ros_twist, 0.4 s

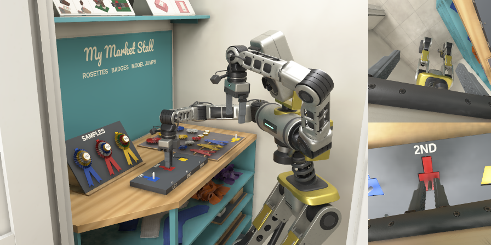R 487 -175 905, 0 1 -100, -58 -82 -1, 17. L 313 135 1192, 0 0 -100, 0 -100 0, 110. Base. Camera 789 1346 1533, -23 -93 -27, -97 24 0

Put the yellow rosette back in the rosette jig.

right_twist: {linear: {x: -0.017, y: -0.012, z: 0.064}, angular: {x: 0.00, y: 0.01, z: 0.02}}
right_gripper: {position: 0.020}
left_twist: {linear: {x: 0.000, y: 0.000, z: 0.000}, angular: {x: 0.00, y: 0.00, z: 0.00}}
left_gripper: {position: 0.110}
cmd_vel: {linear: {x: 0.000, y: 0.000}, angular: {z: 0.000}}
